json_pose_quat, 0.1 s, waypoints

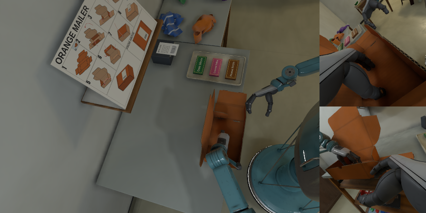R 301 -157 821, -2 91 -42, 100 3 0, 61, tips 15 9 124, 21 84 125, 4 85 125. L 431 35 797, 1 0 -100, -3 100 0, 62, tips 15 -11 124, 21 -86 126, 4 -88 125. Base. Camera 437 335 1906, 28 -35 -89, -94 -28 -18
{"right": {"position": [0.301, -0.157, 0.821], "rotation": [0.385, -0.589, -0.604, -0.374], "gripper": 0.061, "thumb": [0.015, 0.009, 0.124], "index": [0.021, 0.084, 0.125], "middle": [0.004, 0.085, 0.125]}, "left": {"position": [0.431, 0.035, 0.797], "rotation": [0.004, -0.013, 1.000, -0.001], "gripper": 0.062, "thumb": [0.015, -0.011, 0.124], "index": [0.021, -0.086, 0.126], "middle": [0.004, -0.088, 0.125]}, "base": [0.000, 0.000, 0.000]}

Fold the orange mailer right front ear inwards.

{"right": {"position": [0.340, -0.148, 0.821], "rotation": [0.383, -0.593, -0.601, -0.375], "index": [0.021, 0.084, 0.126], "middle": [0.004, 0.084, 0.125]}, "left": {"position": [0.430, 0.037, 0.790], "rotation": [0.001, -0.005, 1.000, -0.001], "gripper": 0.067, "thumb": [0.015, -0.006, 0.125], "index": [0.021, -0.087, 0.126], "middle": [0.004, -0.089, 0.125]}}
